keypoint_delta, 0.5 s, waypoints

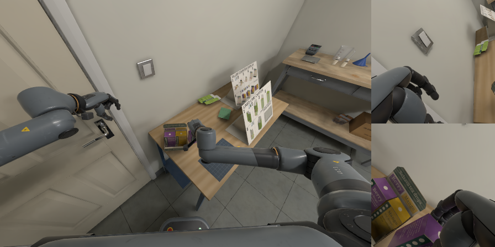R 48 550 420, 12 95 30, -36 -24 90, 38, tips 17 16 124, 26 69 125, 6 71 125, -15 74 121. L -313 366 390, 6 97 24, -19 25 -95, 24, tips 17 -19 124, 26 -74 125, 6 -44 75, -13 -41 67. Base. Camera 739, 0 75 66, 100 0 0

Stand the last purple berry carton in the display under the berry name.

R366501499505496503540502481t502515498i499492498m500495499r500499500 L499500500502500505500502496t500500500i499500500m500500500r500500500 B500500500
